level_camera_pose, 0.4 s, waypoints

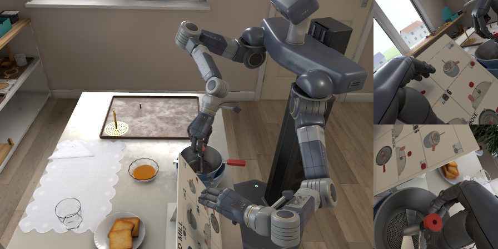R 71 810 915, 0 100 0, -58 0 -82, 23, tips 14 27 124, 25 64 126, 6 67 125, -10 43 56, -22 42 51. L 115 771 610, -29 87 41, 70 48 -52, 96, tips 15 12 123, 21 -106 124, 4 -106 125, -13 -107 122, -28 -104 102. Base. Camera 992, 1 61 80, 100 -2 0
R518702479500600500442500418023t500500500i500500500m500500500r500500500l500500500 L529693403471587541570548448096t500500500i500500500m500500500r500500500l500500500 B500500500

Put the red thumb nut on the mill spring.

R518703478500600500401500487008t506520494i497488496m500491497r500499500l501499500
